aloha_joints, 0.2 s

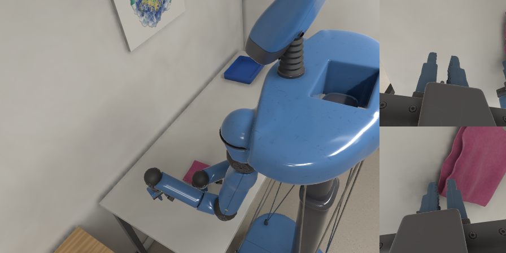R joints -55 16 75 -27 -97 11, 412 77 834, 31 -34 -88, 59 -66 47, 15. L joints 13 8 108 12 -108 -30, 500 267 941, 18 -17 -97, -37 -92 9, 20. Torso joints 738. Base. Camera -194 735 2086, 50 -54 -68, -82 -55 -16
[0.228, 0.146, 1.889, 0.215, -1.886, -0.516, 0.21, -0.955, 0.277, 1.311, -0.477, -1.686, 0.195, 0.16, 0.738, 0.000, 0.000, 0.000]

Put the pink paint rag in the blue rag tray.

[0.228, 0.146, 1.889, 0.215, -1.886, -0.516, 0.21, -0.977, 0.285, 1.302, -0.474, -1.696, 0.214, 0.16, 0.738, 0.000, 0.000, 0.000]
